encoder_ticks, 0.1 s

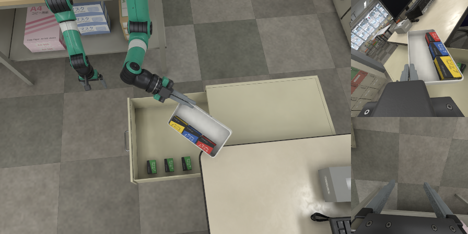R joints -40 31 24 0 -55 -172, 273 33 492, 0 0 -100, 54 -84 0, 80. L joints 24 10 102 119 86 -152, 257 548 803, -13 90 -41, 84 -12 -53, 3. Torso joints 144. Base. Camera 594 661 1670, -29 -16 -94, -46 89 -1
1588,2402,2320,2049,1423,88,80,2323,2162,3207,3397,3022,317,3,144,0,0,2048

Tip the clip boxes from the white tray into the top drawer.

1588,2404,2316,2049,1426,88,80,2307,2106,3247,3398,2939,240,0,144,0,0,2048
